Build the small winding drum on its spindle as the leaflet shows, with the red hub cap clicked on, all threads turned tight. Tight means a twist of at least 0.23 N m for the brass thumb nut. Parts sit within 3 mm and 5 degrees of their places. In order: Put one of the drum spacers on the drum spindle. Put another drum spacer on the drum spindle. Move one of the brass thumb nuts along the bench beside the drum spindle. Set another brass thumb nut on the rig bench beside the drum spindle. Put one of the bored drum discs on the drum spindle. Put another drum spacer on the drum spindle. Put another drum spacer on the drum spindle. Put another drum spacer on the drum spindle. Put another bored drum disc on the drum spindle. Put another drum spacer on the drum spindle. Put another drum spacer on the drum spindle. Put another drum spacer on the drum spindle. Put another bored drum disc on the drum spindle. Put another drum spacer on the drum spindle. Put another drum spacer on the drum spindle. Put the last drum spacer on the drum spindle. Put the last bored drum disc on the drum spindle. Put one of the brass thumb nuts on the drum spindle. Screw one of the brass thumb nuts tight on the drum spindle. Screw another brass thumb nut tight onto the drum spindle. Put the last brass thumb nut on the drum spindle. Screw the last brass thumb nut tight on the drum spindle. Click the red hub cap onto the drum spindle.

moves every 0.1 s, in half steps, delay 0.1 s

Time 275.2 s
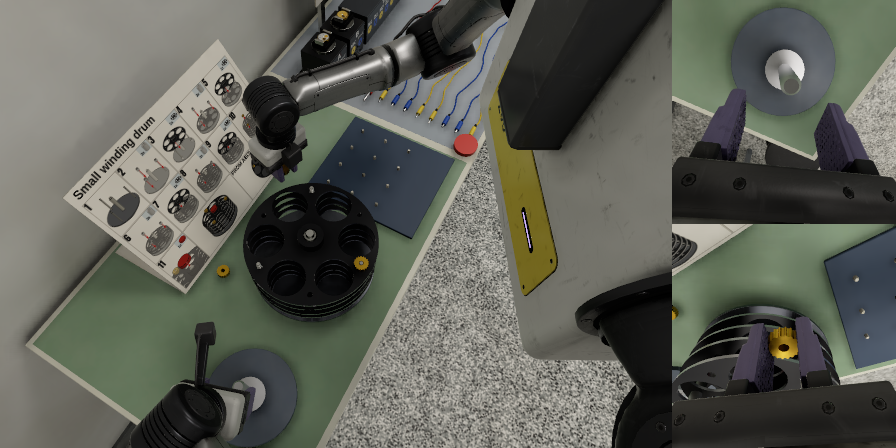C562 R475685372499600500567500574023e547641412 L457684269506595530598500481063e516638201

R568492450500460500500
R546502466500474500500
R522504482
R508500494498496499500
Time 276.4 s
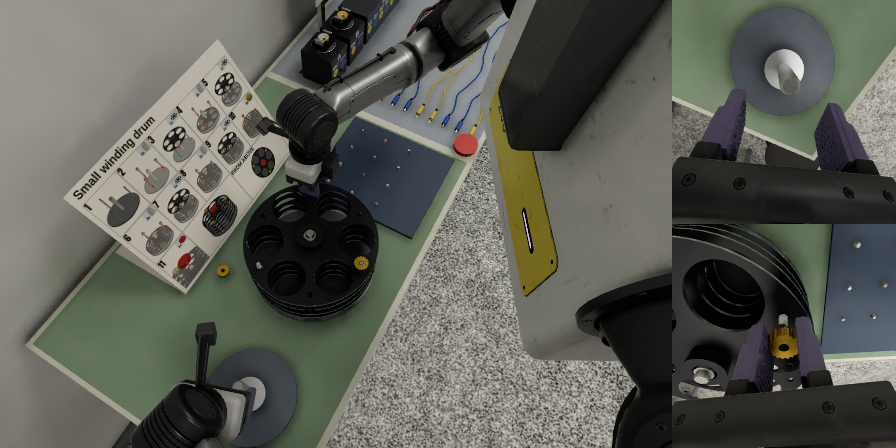C562 R488682362500600500541500591023e551640414 L458684269506595530598500481063e516638201

R500504500
R500508500
R500510500
R500510500
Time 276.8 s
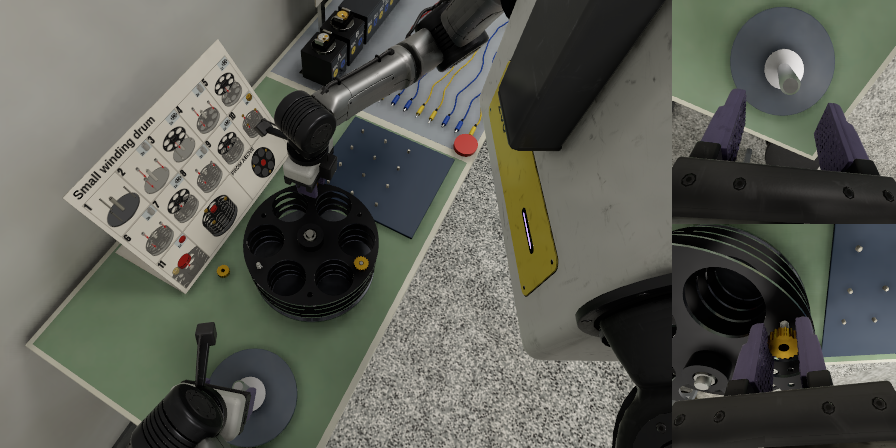C562 R487684363500600500541501591023e551640414 L458684269506595530598500481063e516638201

R500510500
R500512500
hold
hold
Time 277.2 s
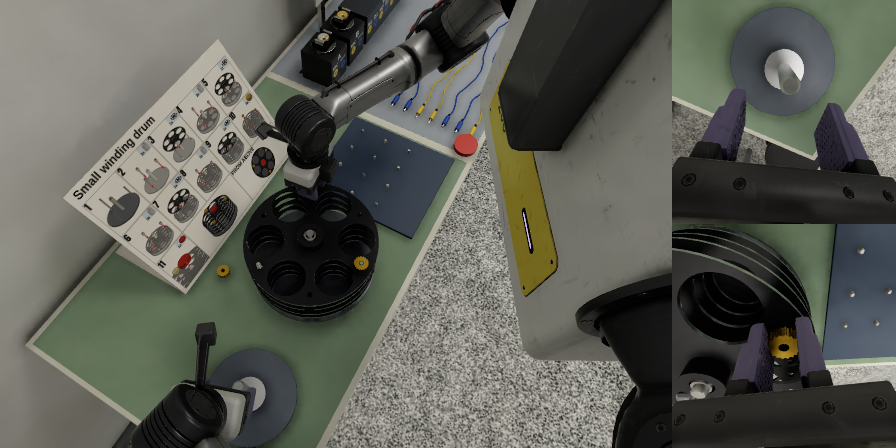C562 R487686363500600500541500591023e551640414 L458684269506595530598500481063e516638201

hold
R500502500500500500510
R500502500500500500503
R493504502
R478510510
R472508510
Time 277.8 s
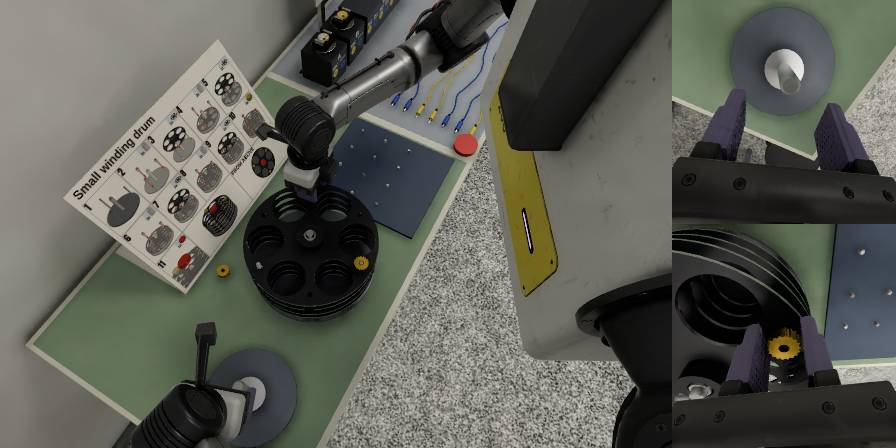C562 R487687363500600500541500591033e551640414 L458684269506595530598499481063e516638201

R477504501
R507500485
R545500470500500500500
R560500470e541502496
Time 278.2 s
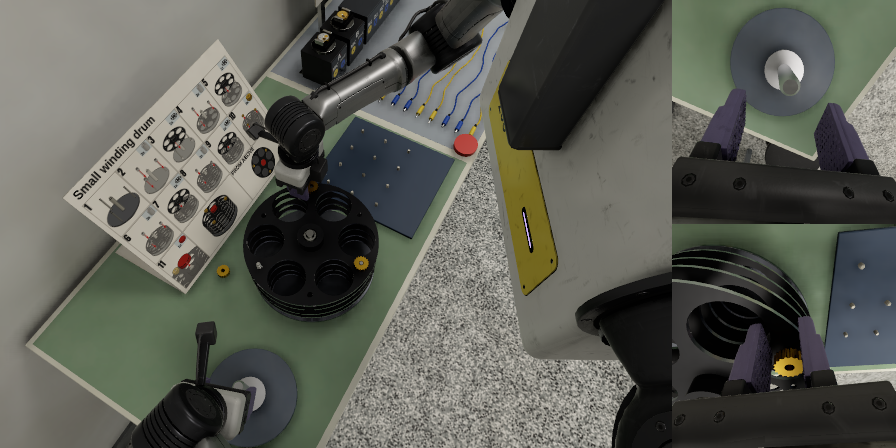C562 R484688364500600500541500591027e548641413 L458684269506595530598500481063e516638201

R546500487e535498502
R501500511
R452500533
R439500529
